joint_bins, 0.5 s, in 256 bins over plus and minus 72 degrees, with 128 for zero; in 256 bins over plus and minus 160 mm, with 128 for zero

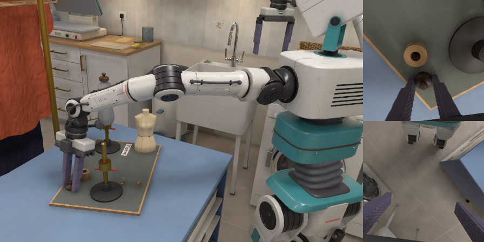R joints 138 7 -99 77 137 -98 70, 372 15 397, 0 0 -100, 0 100 0, 128. L joints 16 97 -58 48 112 -63 81, 166 832 25, -14 18 -97, -77 -63 0, 34. Torso joints 403. Base. Camera -725 795 662, 85 -32 -42, -32 -94 6

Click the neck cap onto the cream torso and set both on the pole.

128 128 128 128 128 128 128 255 127 142 131 144 130 125 131 48 128 128 128 128
